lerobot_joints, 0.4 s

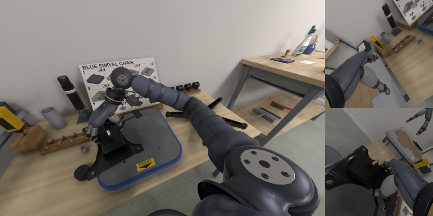R joints 72 32 -53 106 96 -86 -22, 458 -46 152, 0 0 -100, -3 100 0, 72, tips 15 5 125, 21 92 126, 4 92 126, -12 87 122, -27 88 110. L joints 88 71 -51 97 90 -90 6, 516 383 273, 0 0 -100, -94 35 0, 96, tips 15 12 123, 21 -106 124, 4 -106 125, -13 -107 122, -28 -104 102. Torso joints 473. Base. Head -37 39. Camera 122 -51 496, 63 -47 -63, -60 -80 0
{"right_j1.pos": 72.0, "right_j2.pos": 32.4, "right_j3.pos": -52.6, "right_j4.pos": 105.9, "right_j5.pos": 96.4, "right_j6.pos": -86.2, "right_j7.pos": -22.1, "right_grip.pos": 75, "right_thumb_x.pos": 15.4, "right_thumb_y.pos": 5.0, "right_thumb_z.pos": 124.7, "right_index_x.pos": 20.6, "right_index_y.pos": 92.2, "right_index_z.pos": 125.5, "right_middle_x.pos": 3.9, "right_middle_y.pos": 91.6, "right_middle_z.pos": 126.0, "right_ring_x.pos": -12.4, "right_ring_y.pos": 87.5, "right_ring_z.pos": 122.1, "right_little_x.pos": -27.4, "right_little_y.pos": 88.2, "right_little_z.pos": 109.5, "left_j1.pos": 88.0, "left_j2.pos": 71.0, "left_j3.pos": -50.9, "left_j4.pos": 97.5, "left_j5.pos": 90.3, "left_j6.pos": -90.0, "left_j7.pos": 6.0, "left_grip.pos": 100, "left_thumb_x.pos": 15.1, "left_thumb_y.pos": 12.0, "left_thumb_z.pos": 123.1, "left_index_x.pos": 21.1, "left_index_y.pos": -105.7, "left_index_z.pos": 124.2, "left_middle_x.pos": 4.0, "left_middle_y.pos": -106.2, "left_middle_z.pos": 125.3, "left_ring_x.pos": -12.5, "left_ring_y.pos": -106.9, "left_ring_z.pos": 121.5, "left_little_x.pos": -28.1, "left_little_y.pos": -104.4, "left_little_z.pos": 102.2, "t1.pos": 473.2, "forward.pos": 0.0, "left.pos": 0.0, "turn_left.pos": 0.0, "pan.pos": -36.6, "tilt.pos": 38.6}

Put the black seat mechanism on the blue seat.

{"right_j1.pos": 72.7, "right_j2.pos": 32.2, "right_j3.pos": -52.6, "right_j4.pos": 106.3, "right_j5.pos": 96.5, "right_j6.pos": -86.5, "right_j7.pos": -21.3, "right_grip.pos": 59, "right_thumb_x.pos": 16.9, "right_thumb_y.pos": 54.6, "right_thumb_z.pos": 111.8, "right_index_x.pos": 19.9, "right_index_y.pos": 63.0, "right_index_z.pos": 123.5, "right_middle_x.pos": 4.6, "right_middle_y.pos": 75.9, "right_middle_z.pos": 124.3, "right_ring_x.pos": -12.0, "right_ring_y.pos": 81.4, "right_ring_z.pos": 121.8, "right_little_x.pos": -27.2, "right_little_y.pos": 87.2, "right_little_z.pos": 110.0, "left_j1.pos": 87.9, "left_j2.pos": 71.7, "left_j3.pos": -50.7, "left_j4.pos": 98.0, "left_j5.pos": 90.7, "left_j6.pos": -89.9, "left_j7.pos": 6.0, "left_grip.pos": 100, "left_thumb_x.pos": 15.1, "left_thumb_y.pos": 12.0, "left_thumb_z.pos": 123.1, "left_index_x.pos": 21.1, "left_index_y.pos": -105.7, "left_index_z.pos": 124.2, "left_middle_x.pos": 4.0, "left_middle_y.pos": -106.2, "left_middle_z.pos": 125.3, "left_ring_x.pos": -12.5, "left_ring_y.pos": -106.9, "left_ring_z.pos": 121.5, "left_little_x.pos": -28.1, "left_little_y.pos": -104.4, "left_little_z.pos": 102.2, "t1.pos": 473.7, "forward.pos": 27.4, "left.pos": -1.3, "turn_left.pos": -5.9, "pan.pos": -36.6, "tilt.pos": 38.6}
